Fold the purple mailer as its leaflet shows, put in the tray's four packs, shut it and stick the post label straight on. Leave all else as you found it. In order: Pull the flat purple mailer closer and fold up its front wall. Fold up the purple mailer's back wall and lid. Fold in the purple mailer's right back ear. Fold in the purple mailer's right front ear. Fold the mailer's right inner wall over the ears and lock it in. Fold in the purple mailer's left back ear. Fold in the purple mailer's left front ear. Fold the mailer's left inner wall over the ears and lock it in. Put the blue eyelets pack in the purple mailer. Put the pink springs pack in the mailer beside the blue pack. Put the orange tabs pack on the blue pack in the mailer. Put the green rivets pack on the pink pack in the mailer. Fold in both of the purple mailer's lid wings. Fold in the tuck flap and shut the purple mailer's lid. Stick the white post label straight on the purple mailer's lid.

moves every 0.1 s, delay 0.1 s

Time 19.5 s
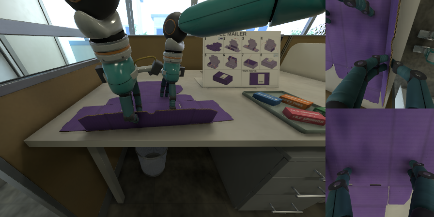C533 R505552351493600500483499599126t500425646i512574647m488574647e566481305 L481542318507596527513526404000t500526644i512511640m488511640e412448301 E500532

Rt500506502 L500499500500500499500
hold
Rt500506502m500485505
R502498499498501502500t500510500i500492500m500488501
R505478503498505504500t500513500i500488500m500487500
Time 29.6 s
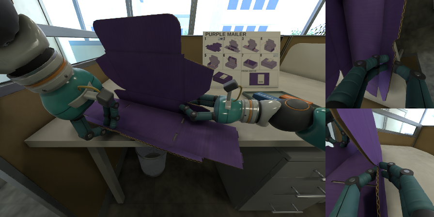C533 R516545330411516543539478589000t500493644i512505645m488509646e604533239 L467544312519587545465548420000t500526644i512512639m488511640e392455291 E500532

hold
hold
R500507499491500503500t500512494i500492496m500490496
R502503500484501506500t500501500i500499500m500499500 L500501501500500501500
R506500505481501508500t500498500i500502500m500501500
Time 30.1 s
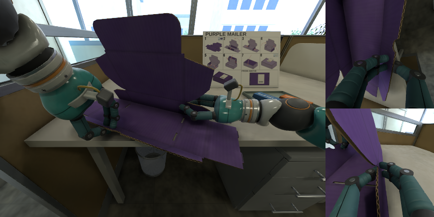C533 R516545330411516542539484591000t500493645i512506645m488510646e604533240 L467544311519588545465548420000t500526644i512512639m488511640e392455291 E500532

R511499511480500508500t500497500i500503500m500501500
R512500515480497506500t500497499i500504499m500502499 L500500501501500501500i500509495
R510503517481495503500t500492500i500508500m500507499 L500500500501500502500
R508506515484495500500t500486500i500515500m500511500 L500501500
R509506511488496499500i500516500 L500501500500500501500
